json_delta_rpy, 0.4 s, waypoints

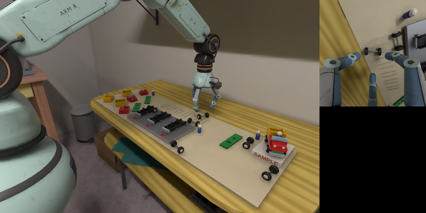R 603 -81 64, 1 0 -100, -66 75 0, 66, tips 0 -41 146, 36 20 146, -35 20 146. Base. Camera -1 -508 384, 59 69 -41, 75 -66 -2

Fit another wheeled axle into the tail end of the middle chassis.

{"arm": {"position": {"x": 0.2, "y": -0.2, "z": -36.7}, "rotation": {"roll": 0.0, "pitch": 0.1, "yaw": -2.2}, "grip": 0.46, "thumb": {"thumb_x": 0.0, "thumb_y": -0.6, "thumb_z": 0.0}, "index": {"index_x": 0.4, "index_y": 0.4, "index_z": 0.0}, "middle": {"middle_x": 0.2, "middle_y": -0.2, "middle_z": 0.1}}, "base": {"forward": -0.1, "left": 0.1, "turn_left": 0.0}}
